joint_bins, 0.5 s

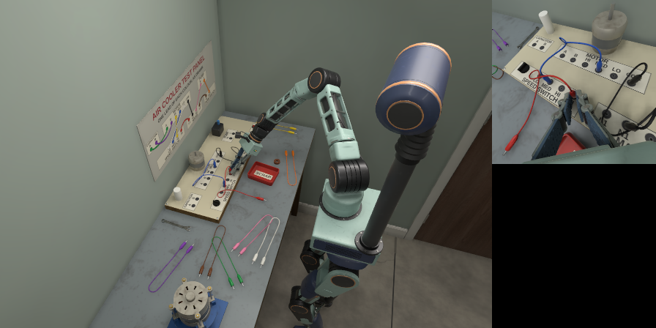R joints 66 62 32 98 21 28 -111, 528 -214 58, 44 43 -79, 69 -72 -1, 12. Torso joints 428. Base. Camera 89 813 1245, 24 -65 -72, -95 -32 -2

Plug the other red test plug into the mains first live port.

129 123 129 130 128 132 130 41 128 128 128 128
